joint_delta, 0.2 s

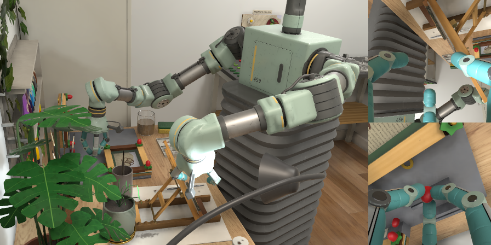R joints 46 25 -23 73 82 -134 52, 595 -324 80, 9 -3 -100, 98 17 8, 10, tips 0 -15 146, 8 5 145, -13 7 145. L joints 99 29 -119 64 -65 106 -26, 506 156 235, -49 -45 -75, 87 -35 -36, 61, tips 0 39 147, 33 -19 146, -33 -19 146. Torso joints 402. Base. Camera 1058 807 763, -55 -72 -42, -81 58 6

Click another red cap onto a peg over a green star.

R476477459601582408668506t500524485i474484478m528481477 L500500500500500500500501t500500500i500500500m500499500
